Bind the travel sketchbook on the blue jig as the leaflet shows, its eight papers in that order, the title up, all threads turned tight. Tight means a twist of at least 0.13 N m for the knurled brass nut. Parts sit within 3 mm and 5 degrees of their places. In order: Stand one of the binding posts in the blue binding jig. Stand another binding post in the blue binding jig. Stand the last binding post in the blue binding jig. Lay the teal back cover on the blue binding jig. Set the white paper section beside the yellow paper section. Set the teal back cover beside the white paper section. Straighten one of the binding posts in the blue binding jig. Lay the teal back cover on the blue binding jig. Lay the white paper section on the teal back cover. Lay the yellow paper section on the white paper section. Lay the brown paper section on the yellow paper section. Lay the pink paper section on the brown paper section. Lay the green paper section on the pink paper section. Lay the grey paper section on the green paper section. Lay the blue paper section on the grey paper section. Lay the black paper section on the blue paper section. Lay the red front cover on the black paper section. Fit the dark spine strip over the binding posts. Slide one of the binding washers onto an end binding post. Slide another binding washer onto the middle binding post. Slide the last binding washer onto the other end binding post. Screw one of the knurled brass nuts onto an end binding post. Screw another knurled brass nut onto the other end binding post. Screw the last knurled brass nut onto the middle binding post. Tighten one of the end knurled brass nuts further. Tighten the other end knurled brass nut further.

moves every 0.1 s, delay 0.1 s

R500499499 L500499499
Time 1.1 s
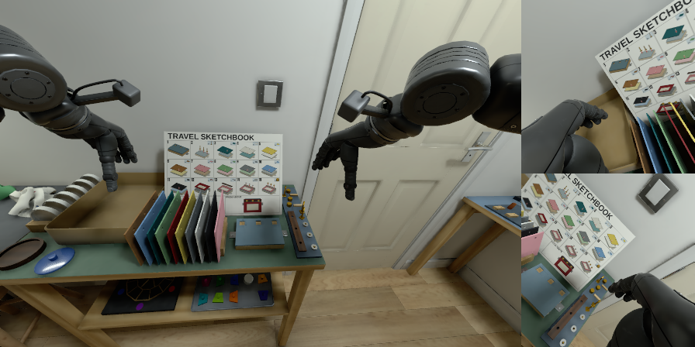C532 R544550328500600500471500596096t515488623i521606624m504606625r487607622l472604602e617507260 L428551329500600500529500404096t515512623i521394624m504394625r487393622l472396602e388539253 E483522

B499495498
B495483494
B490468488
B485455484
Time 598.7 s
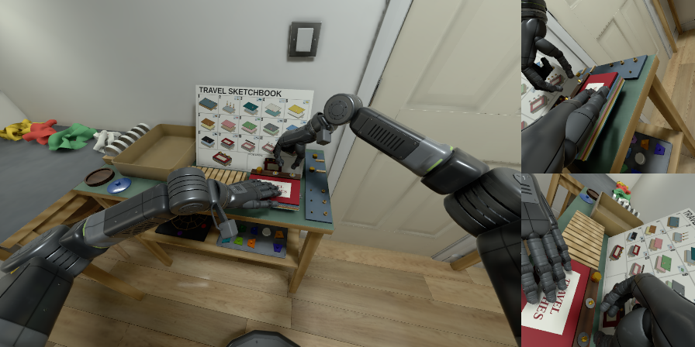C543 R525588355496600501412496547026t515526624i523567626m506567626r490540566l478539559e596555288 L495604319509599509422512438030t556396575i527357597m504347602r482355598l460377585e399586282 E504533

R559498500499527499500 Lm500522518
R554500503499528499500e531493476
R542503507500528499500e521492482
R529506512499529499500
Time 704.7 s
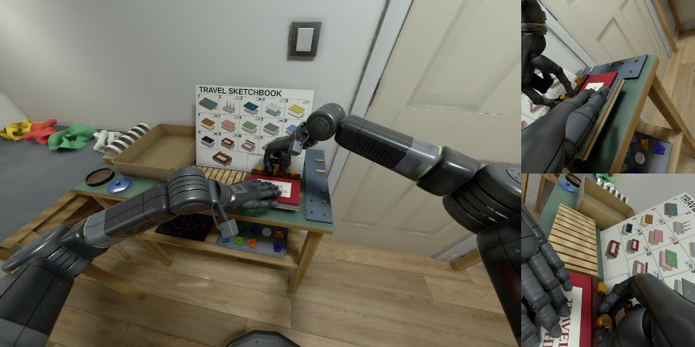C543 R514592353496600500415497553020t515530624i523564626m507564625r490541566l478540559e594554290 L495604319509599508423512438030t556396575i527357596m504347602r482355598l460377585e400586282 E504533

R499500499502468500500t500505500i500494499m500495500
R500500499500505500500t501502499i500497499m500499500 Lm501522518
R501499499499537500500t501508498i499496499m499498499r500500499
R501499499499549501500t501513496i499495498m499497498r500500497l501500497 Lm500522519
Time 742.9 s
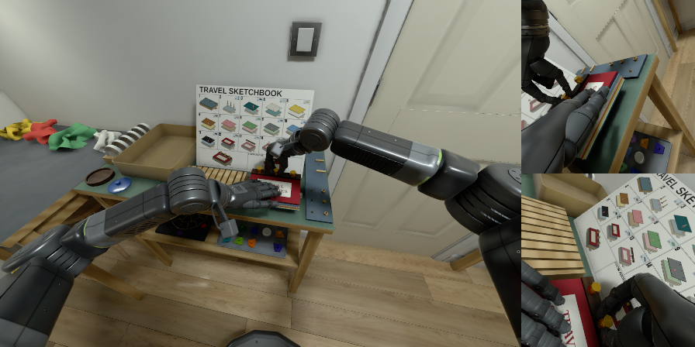C543 R513593352495600501444496582008t508535623i524554624m508562625r490542557l478542552e595553289 L495605319508599508423512438030t556396575i527357596m504346601r482355598l460377585e400586282 E504533

Lm501521518
R502498502499506499500t516525489i498493497m498484492
R502498502499518499500t517524491i498494497m498485493r500501499
R501498502499525500500t517522491e492491504
R501498502500519500500t515521492m499487494
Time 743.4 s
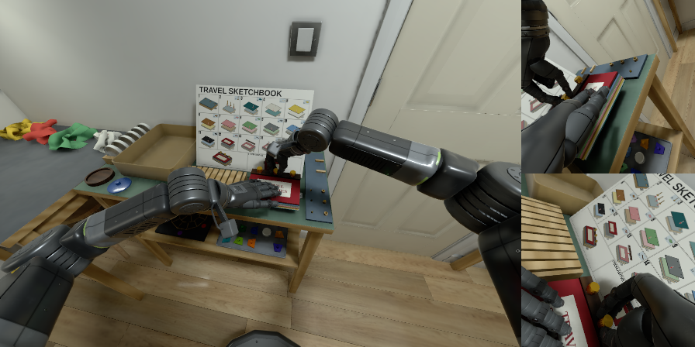C543 R513593352496600501450497587008t510535623i524555625m506561625r490542556l478542551e595553289 L495604319509599508423512438030t556396575i527357596m504347602r482355598l460377585e400586282 E504533

Rt503517493i499494498m500485493 Lm500521517
R505499500499503499500t492507498i499494498m501490496
R504499498t491505499
hold
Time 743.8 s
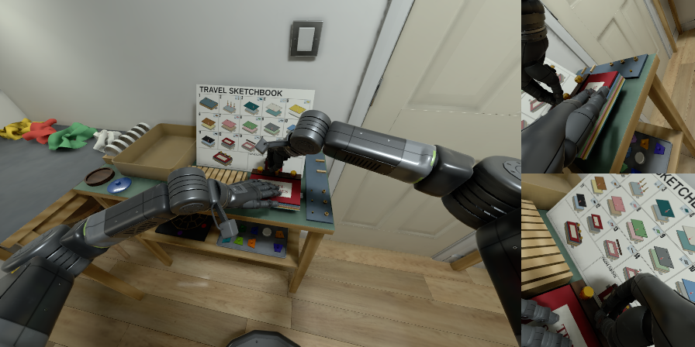C543 R513593353495600502465497594000t526548619i523555624m505557624r490543556l478542551e593551290 L495604318509599508423512438030t556396575i527357596m505347602r482355598l460377585e400586282 E504533

R501499499500500500500i499491497 Lm499522518
Rt491506498m499490496 Lm499522519
hold
Ri498489496 Lm499522519
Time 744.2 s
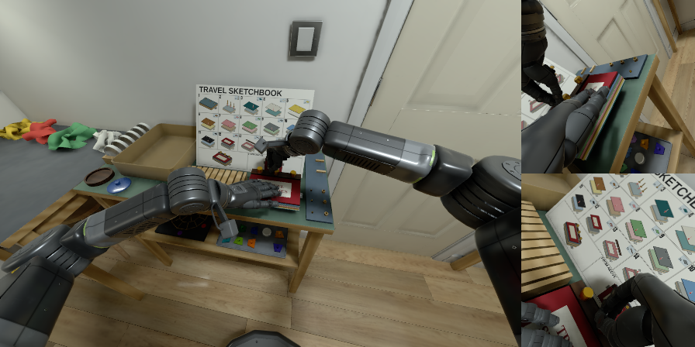C543 R512593353495600502466496594000t526548620i523556625m506557625r490543556l478542551e593551290 L495604318509599508422512438030t556396575i527357596m504347602r482355598l460377585e400586282 E504533

R501499499500500500500t492507497
Rm500490495
hold
Ri499490496
Rt492506496 Lm500521518
Rt495504497i499492497m499492496r500500501
Rt493494500i499500499m499499498r500498503l500500501
Rt491481503i500511501m500508500r500499505l500499504
Rt490476504i501515501m500511500r500498506l501498505
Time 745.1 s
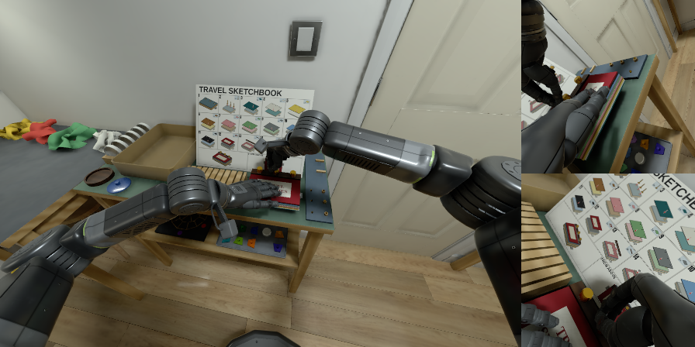C543 R512593353495600503466496594000t525547619i523556625m506557625r490542557l478542551e593551290 L495604318509599508422512438030t556396575i527357596m504347602r482355598l460377585e400586282 E504533

Rt490476505i501512501m501511501r500499504l500499504
Rt491483503i500505500m500505501r500500502
Rt497495501r500500502l500500502
Rt500502500i500499500r500500502
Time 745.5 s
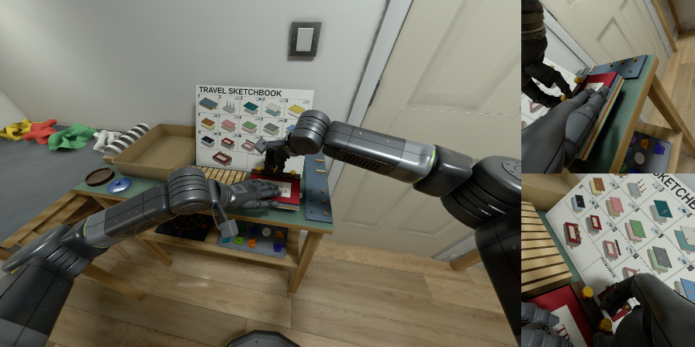C543 R512593353495600502466496594032t514522624i524570626m506568625r490541562l478540556e593551290 L495604318509599508423512438030t556396575i527357596m504347602r482355598l460377585e400586282 E504533

R501500499t502506499i500497499m500499499r500499503l501499503
R503500499499500499500t502511499i500495499m500496499r500500501l501499501 Lm501521519
R504501498t501503501i500499500m500499500r500500502l501499501
R503500499t501503500i500497500m500497500r500500501
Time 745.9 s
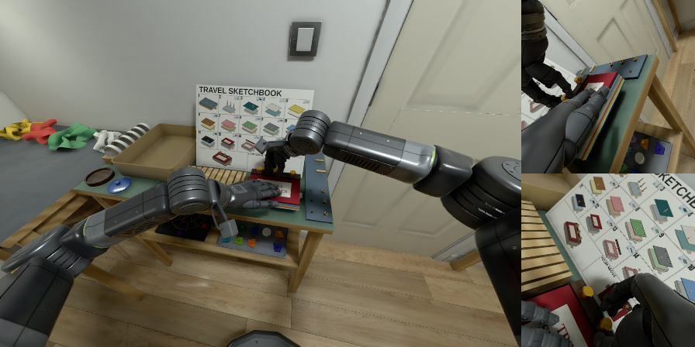C543 R513593353495600502466497594026t514526623i524567625m506567625r490540565l478539559e593551290 L495604318509599508423512438030t556396575i527357596m504347602r482355598l460377585e400586282 E504533

R502500499500492500500t500498501i500501500m500501500 Lm501520518
R501499499501475499500m500501500
R502499499501461499500e509503495 Lm500520517
R502499500502454500500 Lm500520517
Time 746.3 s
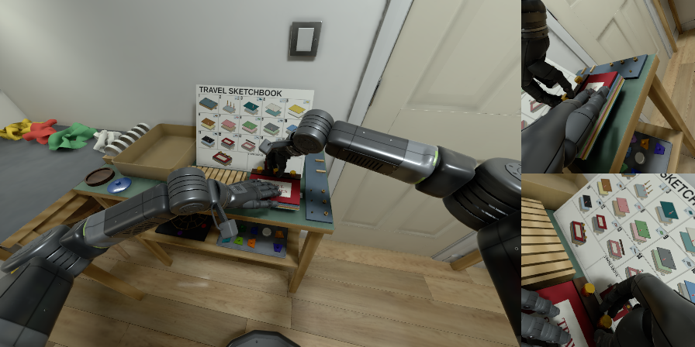C543 R513593352496600501454497589024t515527624i524566625m506566625r490540566l479539559e594552290 L495604318509599508423512438030t556396575i527357596m505346602r482355598l460377585e400586282 E504533

R502499501502453500500
R501500501502452500500 Lm500521517
R501500501503450499500
R500500500502458500500
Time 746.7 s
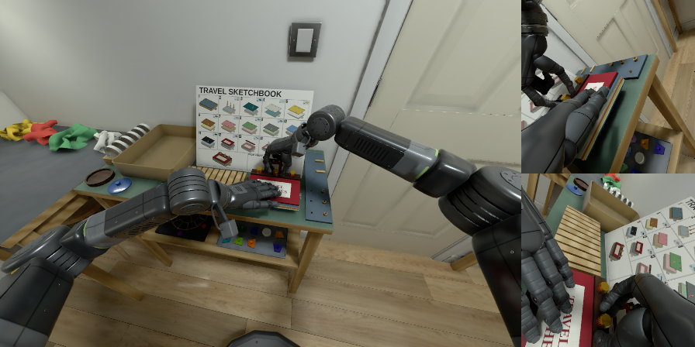C543 R514593353496600500412497548025t515527625i524567625m506567625r490540566l479539559e593556290 L495605319509599508423512438030t556396575i527357596m504347602r482355598l460377585e400586282 E504533

R500499499502475501500
hold
hold
hold
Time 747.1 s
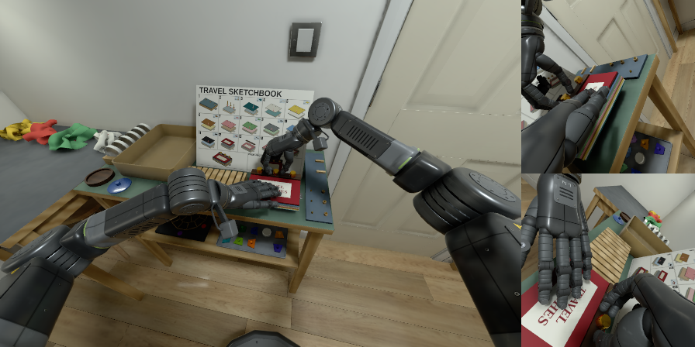C543 R514593353495600501401495512025t515527625i524567625m506567625r490540566l479539559e587558292 L495605319509599508423512438030t556396575i527357596m504347602r482355598l460377585e400586282 E504533

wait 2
Rt500501500i500499500m500499500
R500500499t500504500i500498500m500498500
Rt500506500i500495500m500495500
Lm501520518
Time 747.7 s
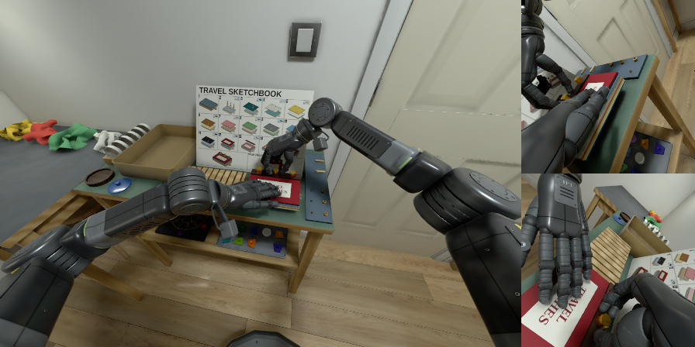C543 R514593353495600501401495512022t515529625i524565625m506565625r490540566l479539559e587558292 L495605319509599508423512438030t556396575i527357596m504347602r482355598l460377585e400586282 E504533

Rt500505500i500495500m500495500
Rt500505500i500495500m500495500
Rt500501500i500495500m500499500
R501500499t500507498i499498499m500498499
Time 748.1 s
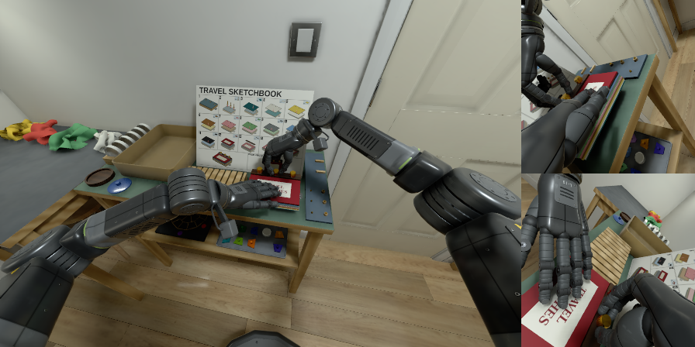C543 R514593353495600501401495512014t515532625i524560626m506561626r490540566l479539559e587558292 L495605319509599508423512438030t556396575i527357596m504346602r482355598l460377585e400586282 E504533

Rt502518493i498493497m500493496r500500498l500501498
Rt503528488i498489495m499488494r500500497
Rt504529487i498486494m499486493l501500497
R500499499500503500500t503528488r500500497l501500498 Lm500521518
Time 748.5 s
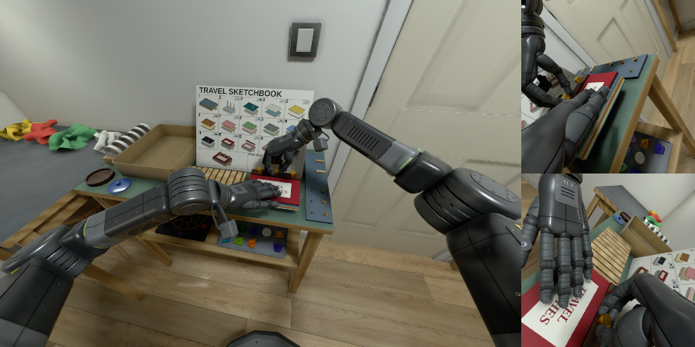C543 R514593353495600501401495512010t515535624i524559625m506561625r490540564l479540558e587559292 L495605319509599508423512438030t556396575i527357596m505346602r482355598l460377585e400586282 E504533

R500499500499517500500t502520492i498490496m500489495r500500497l501501498e512493496
R500499500498533500500t502519493i498492497m500490496l500500498
R500499500498543500500r500500497l500500498
R500499500499546501500l500500498
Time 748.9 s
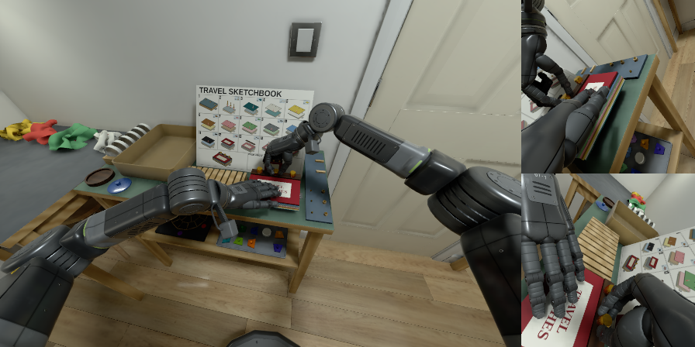C543 R514594353496600501408496538010t513535624i524559625m506561625r490540561l479540555e591556291 L495605319509599508423512438030t556396575i527357596m504347602r482355598l460377585e400586282 E504533

R499499500499546501500
R500498501499544501500t509522492i498491497m499487494r500501498l500501498
R500498501499530501500t512525490i498490497m499485493r500501498
R500498501499515501500t513527488i497489495m499484492l500501498
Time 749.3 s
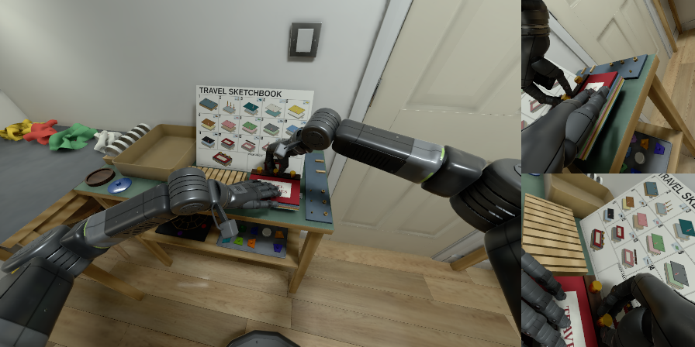C543 R514594353496600501443497582008t508536623i524558624m506561625r490541558l479541553e596551289 L495605319509599508423512438030t556396575i527357596m504347602r482355598l460377585e400586282 E504533

Rt514527488r499501498
Rl500501499
Rt515528488r500501499
R501498501500508500500t515525490i497490497m500486494r500502499
R500498501499521500500t515523491i498491497m500487494e492491504
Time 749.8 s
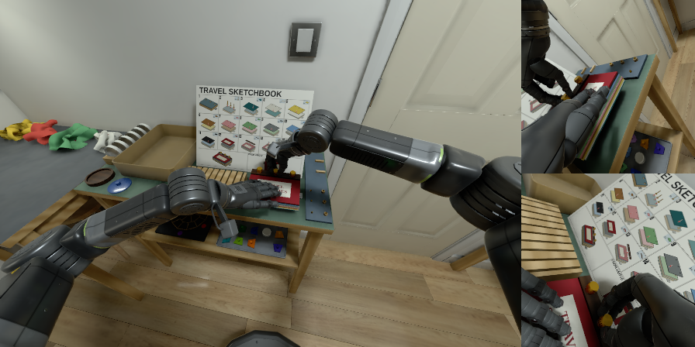C543 R513594353496600501448497585008t509536623i524557624m505561625r490542556l478542551e595550289 L495605319509599508423512438030t556396575i527357596m504347602r482355598l460377585e400586282 E504533

R500498501499525500500t515522491i498492497
R500498501499517500500t515522492 Lm501521517
R501498501t515521492i497493497m500487494
Rt509521492i498495498
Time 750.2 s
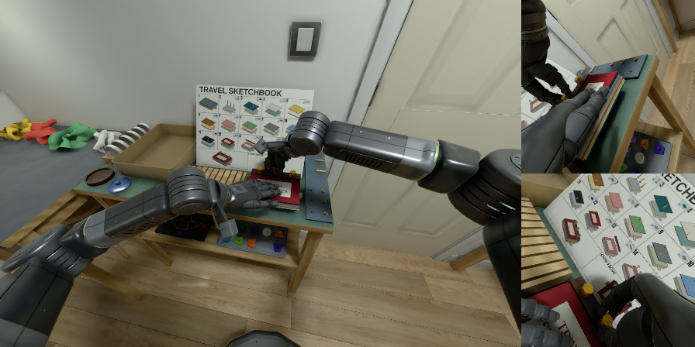C543 R513593352496600501469497595009t515535624i524556624m506561625r490543556l478542551e593547290 L495604319509599508423512438030t556396575i527357596m504347602r482355598l460377585e400586282 E504533

Rt498515494i498494498m499486493
R501499498500500500500t491506498i499495499m499491496 Lm500522518
Rt491504499i499494498
Lm499522519
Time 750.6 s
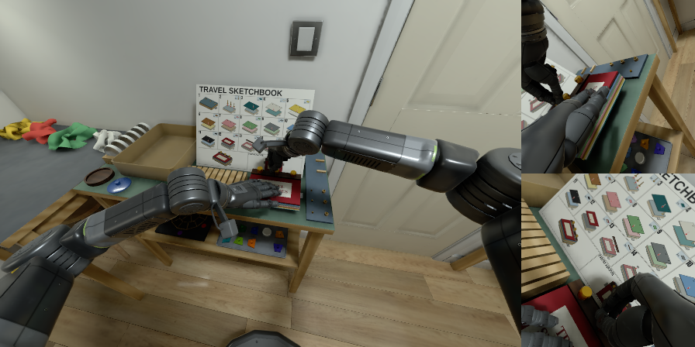C543 R513593353496600502471497596000t526550619i523556624m505558624r490543556l478542551e592547290 L495604318509599508423512438030t556396575i527357596m505347602r482355598l460377585e400586281 E504533

Rt492505498i499492497m500491496 Lm499522519
Rt495504499
Rt494499500i500494497m500494497r500499502l501499501 Lm499521518
Rt492487504i500502499m501502499r500497503l501498504
Rt490476505i501509500m501508500r500498508l500499505
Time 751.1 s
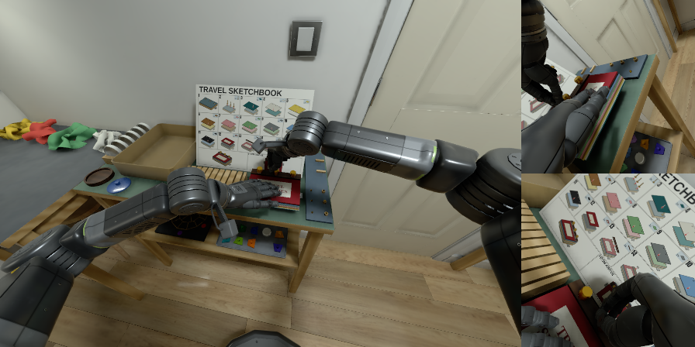C543 R513593353495600502471497596000t526551619i523558625m506559625r490542557l478541551e592547290 L495604318509599508423512438030t556396575i527357596m504347602r482355598l460377585e400586282 E504533

Rt490474505i500510501m501509500r500497506l501498507
Rt488472505m500508501r500500503l500499505
Rt491484502m500503501r500500502l501499503
Rt498497500r500500502
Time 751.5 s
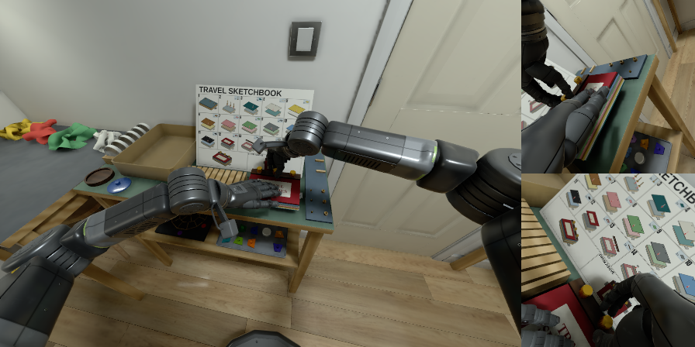C543 R513593352496600502471497596029t515524624i523568626m507568625r490540563l479539559e592547290 L495604318509599508422512438030t556396575i527357596m503347602r482355598l460377585e400586282 E504533

Rt501504500i500498500m500498500r500500503l500500501 Lm501521518
R501499500t502509499i500497499m500498499
R502499500t501502501i500498500m500499500
R503499500t501502500i500498500m500499500
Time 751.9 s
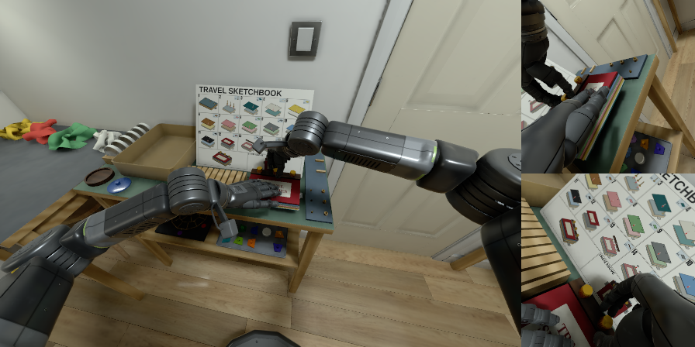C543 R513593353496600501470497596025t515527624i523566625m507567625r490540566l478539560e592547290 L495604318509599508423512438030t556396575i527357596m504347602r482355598l460377585e400586282 E504533

Ri501501500m500500501 Lm501521518
R501499499500486500500t500501500m499500500
R501499499501469499500i500501500m500501500e510501495
R502499500502456499500
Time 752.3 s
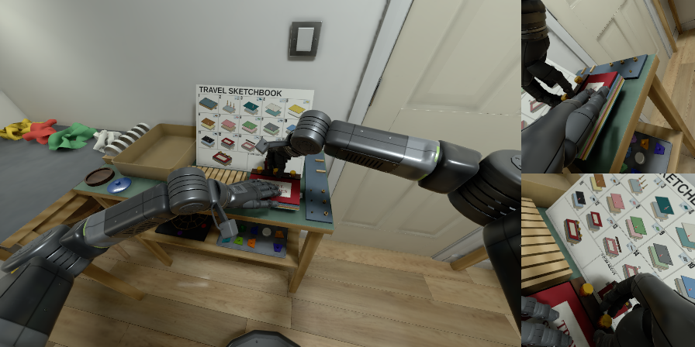C543 R514593352496600501461498592025t515527624i524567625m506567626r490540566l478539560e593548290 L495604318509599508423512438030t556396575i527357596m505347602r482355598l460377585e400586282 E504533

R502499500502453500500
R501500500502453500500
R501500501502452500500
R501499500503450499500
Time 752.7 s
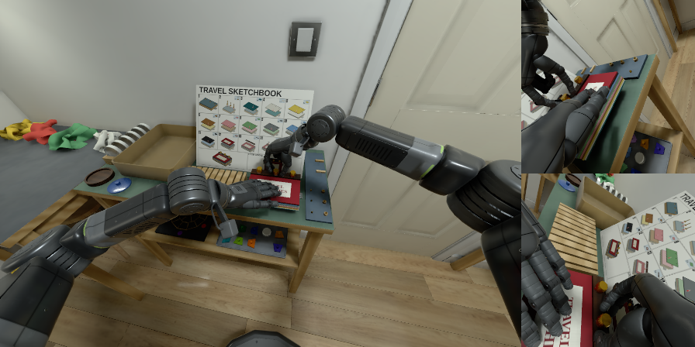C543 R514593353496600501416496554025t515527624i523567625m506567626r490540566l478539560e595552289 L495605319509599508423512438030t556396575i527357596m504347602r482355598l460377585e400586282 E504533

R500499500502460500500
R500499499501478501500 Lm500520518
hold
hold
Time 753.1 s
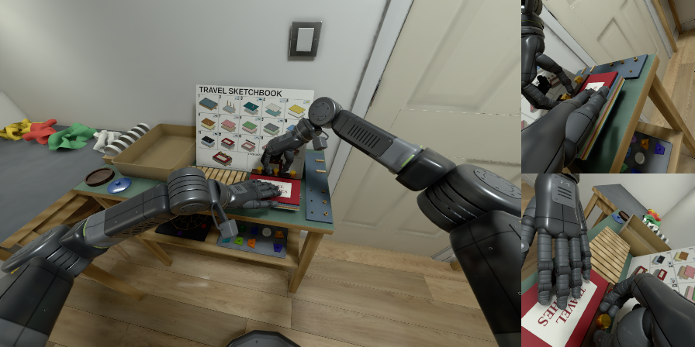C543 R514593353495600501401495513025t515527624i523567625m506567626r490540566l478539560e588557292 L495605318509599508423512438030t556396575i527357596m505346602r482355598l460377585e400586282 E504533

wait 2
Rt500501500m500499500
Rt500505500i500495500m500494500
hold
Rt500505500i500495500m500494500
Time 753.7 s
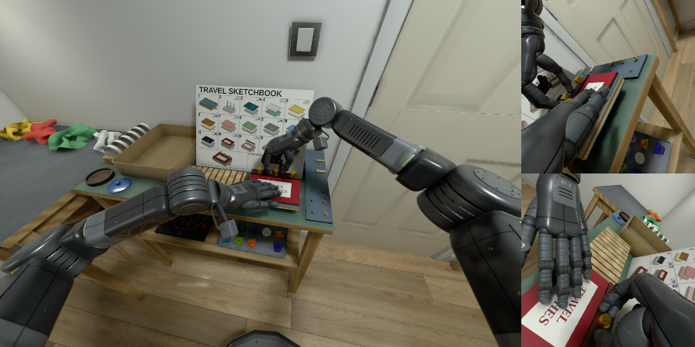C543 R514593353495600501401495513020t515530625i523564626m506564626r490540566l478539560e587557292 L495605318509599508423512438030t556396575i527357596m504346602r482355598l460377585e400586282 E504533

Rt500505500i500495500m500494500
Rt500505500i500495500m500499500
Rt500504498i500497499m500496498
Rt501514495i499494497m499492496r500501498l501500498
Rt502521492i498491496m499488495r500500497
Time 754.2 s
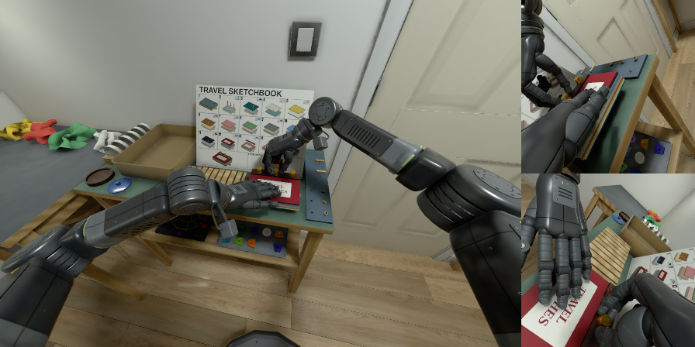C543 R514593353495600501401495513013t515533625i524560626m507561626r490540566l478539560e587557292 L495605318509599508423512438030t556396575i527357596m504346602r482355598l460377585e400586282 E504533

R501500500500512500500t502516494i498492497m499491496l501500497
R501499500499530500500r500500497
R501499500499543500500r500500497l501500497
R500499500499547500500r500500497
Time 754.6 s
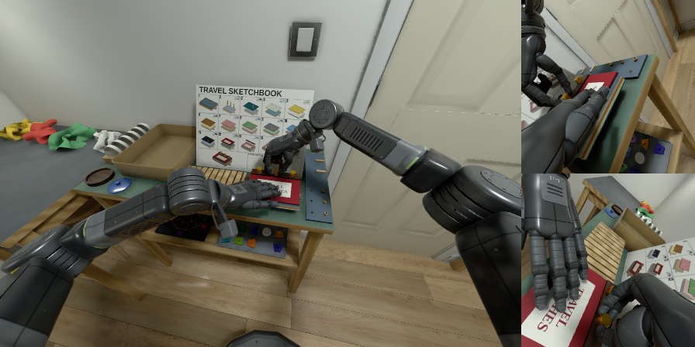C543 R514593353496600501404496528011t514534624i524560625m506560625r490540563l479539557e591556291 L495605318509599508423512438030t556396575i527357596m504346602r482355598l460377585e400586282 E504533

R500499500498548501500t505518494i498491497m500489495r500500497l500500498 Lm501521517
R500499500498549501500t507520493i498490497m500488495r500500497l500500498e502490499
R501499500498548501500t509522492i498489496m500487494l500500498
R500498500499539501500r500501498l500501498
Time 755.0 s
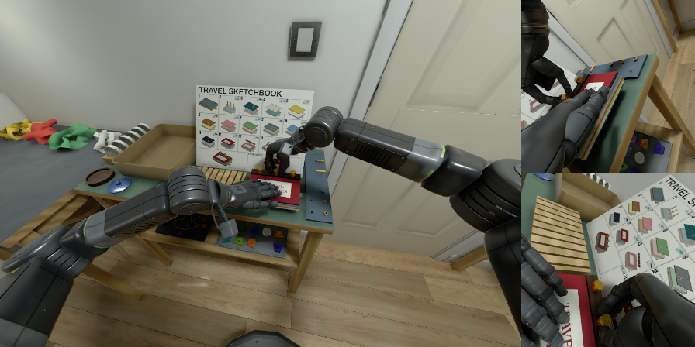C543 R514593353496600501438497578009t510536623i524560625m506559625r490540559l479539554e596551289 L495605319509599508423512438030t556396575i527357596m504347602r482355598l460377585e400586282 E504533

R500499499500496500500t511521492i497487495m499490495 Lm500522518
Rl500501499 Lm500522518
Rt513521492r499501499l500501499
Ri497486495m500493497 Lm500522519
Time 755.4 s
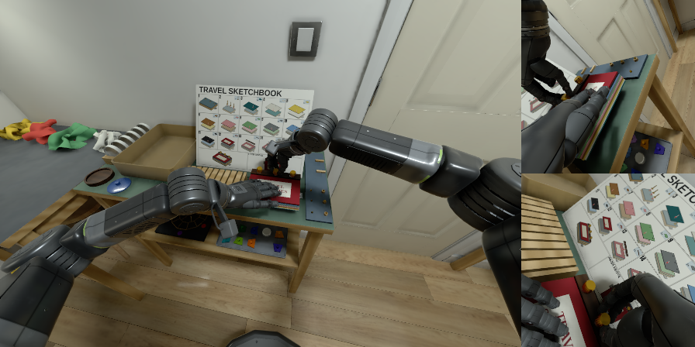C543 R514593353496600501449497586007t511537623i524561625m506556624r491541557l479540552e595551289 L495604318509599508423512438030t556396575i527357596m505347602r482355598l460377585e400586282 E504533

R499499499500501500500
Rt510518493i497487495m500494497r500501499l500501499
Rt504508498i499495498m500498499l500501500 Lm501520518
Rt500499500i500501500m499500500r500500501l500499500
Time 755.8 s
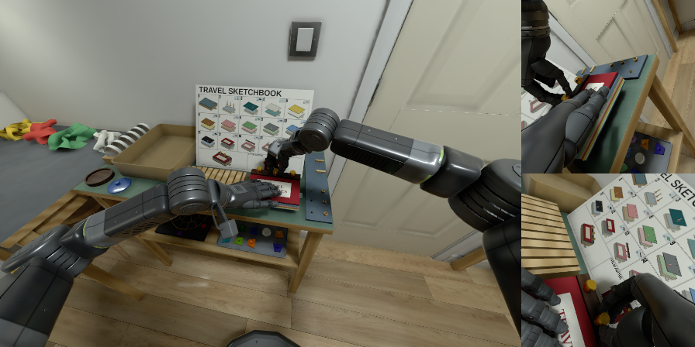C543 R514593353496600501448497585008t511536623i524561625m506557624r490542556l478542551e595551289 L495604318509599508423512438030t556396575i527357596m504347602r482355598l460377585e400586282 E504533

Rt500499500i500501500m500501500r500499501l500499501
R499499499500499500500t501500500i500499500m500499500
R499499499500486500500t501500500i499500500m500500499 Lm500520517
R499499499501469500500t501498500i500503500m500502500
R499500499502456500500t501496500i500505500m500505499
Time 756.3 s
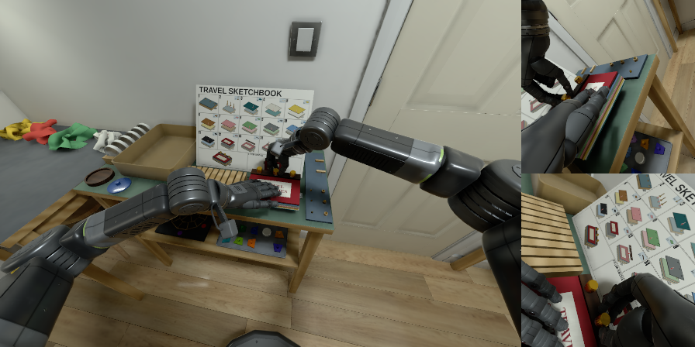C543 R514593353497600501440497580012t510534623i524563626m505558624r490541557l478541552e595551289 L495604318509599508423512438030t556396575i527357596m504347602r482355598l460377585e400586282 E504533

R499500499502452500500t501496500
R499500499502451500500t500498500i500501500m500504499
R500500499502449500500i500499500m500501500
R499500499502460500500t500499500r500500501 Lm501520517
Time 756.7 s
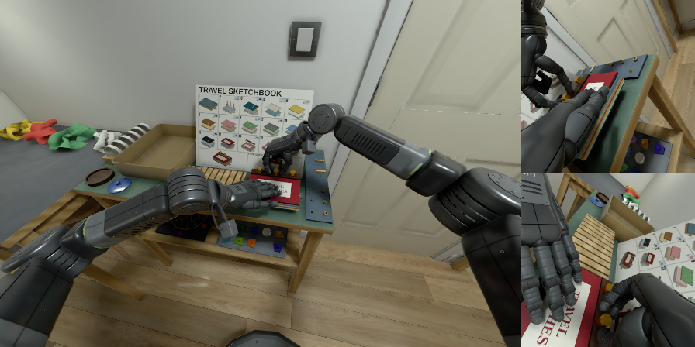C543 R514593353496600501405496530020t511531623i524567626m506563623r490541557l478541552e592557291 L495604318509599508423512438030t556396575i527357596m504347602r482355598l460377585e400586282 E504533

R499499499501478500500t501499500m500500501r500500502l501500502
hold
Rt501500500
Rl500499501
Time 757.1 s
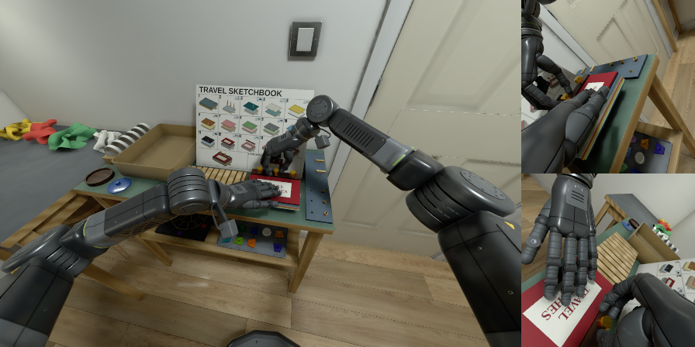C543 R513593352496600500400496502020t512530623i524566626m506564624r490541559l478541554e584559293 L495604318509599508423512438030t556396575i527357596m505347602r482355598l460377585e400586282 E504533

hold
R502500501
Rt502501501i499496500m501498501r500499507l501499505
R502499501t502503501i499494500m501497501
Ri499494500m501496501 Lm500520517
Rt501504501i500494500m500495500
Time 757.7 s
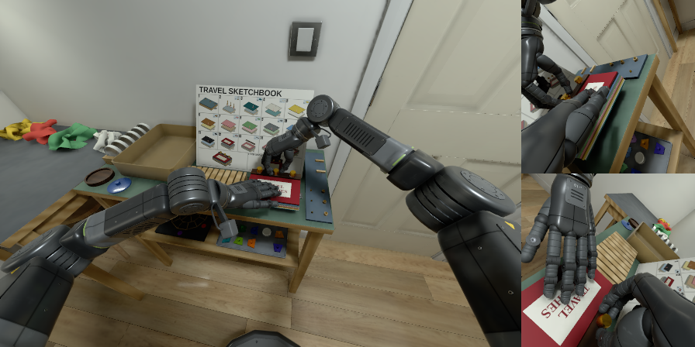C543 R514593353496600501400496502017t514531624i524563626m506562625r490540564l479539558e584558293 L495604318509599508423512438030t556396575i527357596m505347602r482355598l460377585e400586282 E504533

Rt501505500i500499499m500500499
Rt501505498i500496498m499496498
Rt502514495i498492497m499492496r500501498l500501498
Rt503522491i498487496m499487495r500500497 Lm500520518
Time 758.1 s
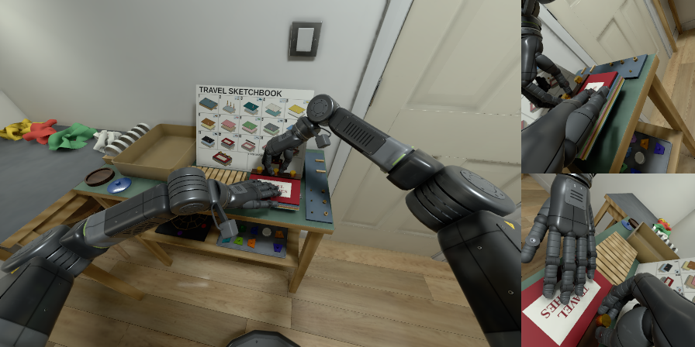C543 R514593353496600501400496502013t514533625i524561626m506561626r490540566l479539559e584558294 L495605318509599508423512438030t556396575i527357596m504347602r482355598l460377585e400586282 E504533

R501500499500504500500t503523491i497487496m500487495l501500497e505497498
R501500500500520500500r500500497l501500498e519496493
R501500499499537500500r500500497l501501498
R501500499499547501500r500500497l500500498
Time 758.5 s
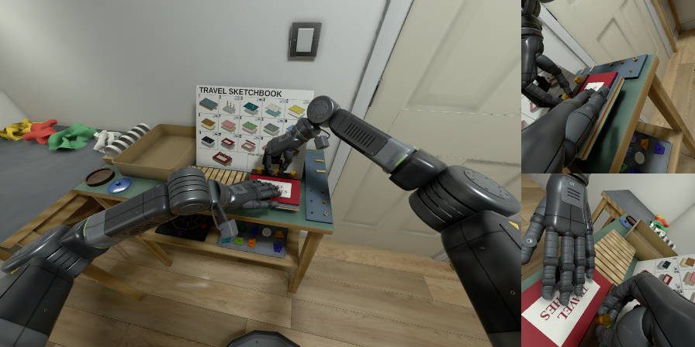C543 R514593353497600501401497510010t514534624i524559626m507559625r490540563l479539556e586558293 L495605318509599508423512438030t556396575i527357596m504346602r482355598l460377585e400586282 E504533

R501499500498548501500r500500497l500500498
R501499500498547501500e513480494
R501499501498548501500t511522492i498490496m498486493r500501497l500501498
R502499501499549500500t514522492m498485493l500501498 Lm500521518
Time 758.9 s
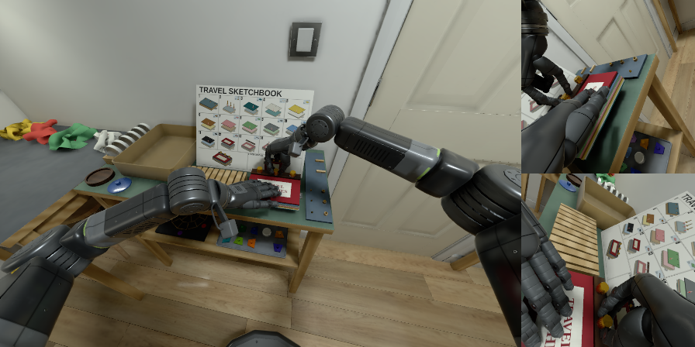C543 R513593353496600500425497566009t507535623i523556625m508561626r490540559l479540554e595553289 L495605319509599508423512438030t556396575i527357596m504346602r482355598l460377585e400586282 E504533

R502499502499548500500
R503499502499535500500t516522492i498493497m498484492r499501498l500501498
R501499499500486500500
Rt517523491 Lm500521518
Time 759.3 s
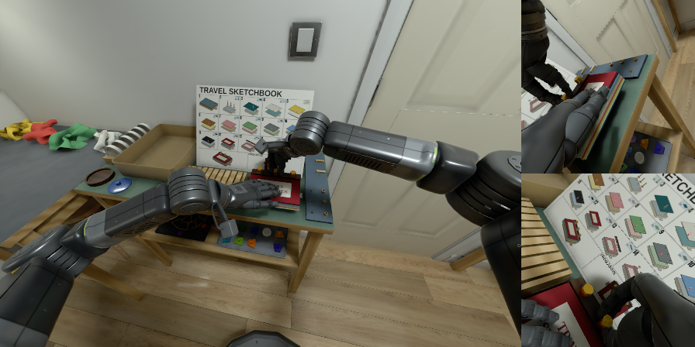C543 R513594353496600501472498596008t507535623i524555625m507561626r490541557l478541552e593548290 L495605319509599508423512438030t556396575i527357596m504346602r482355598l460377585e400586282 E504533

Rr500502499
hold
Rt508522491i498490496m500486493
Rt500511496i499494498m501492497
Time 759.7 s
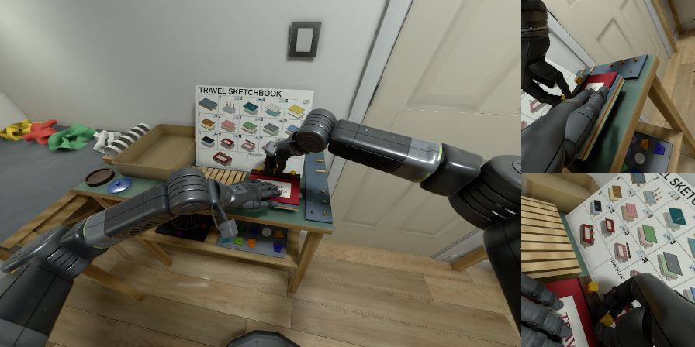C543 R513594352496600500451498587008t519536623i523557625m505561625r490543556l478542551e595550289 L495605319509599508423512438030t556396575i527357596m504347602r482355598l460377585e400586282 E504533

Rt493494502i500501500m500499500r500499500 Lm500521517
Rt492489504i500503501m500502501
R502499499t492490503i500504501m500502500
R502500500501492500500t493495501i500502500m500500499
